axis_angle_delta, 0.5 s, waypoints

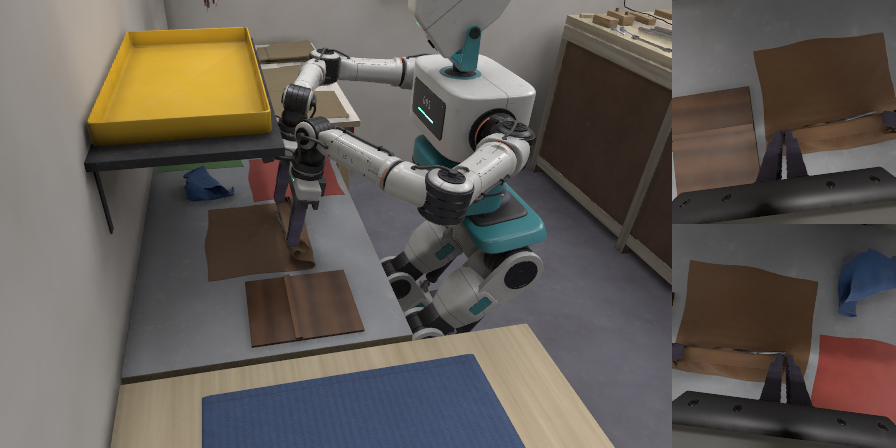R 531 18 58, 21 0 -98, -2 -100 0, 8. L 527 211 58, 20 0 -98, -2 -100 0, 7. Base. Camera 657 1172 756, -19 -80 -56, -97 22 1

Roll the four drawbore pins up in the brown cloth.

right position: 1.2 -0.1 -1.2; rotation: 0.50 -0.86 -0.06 0.3; gripper: 0.6
left position: 1.0 0.0 -1.2; rotation: -0.13 -0.99 0.03 0.3; gripper: 0.6
base: 0.0 0.0 0.0
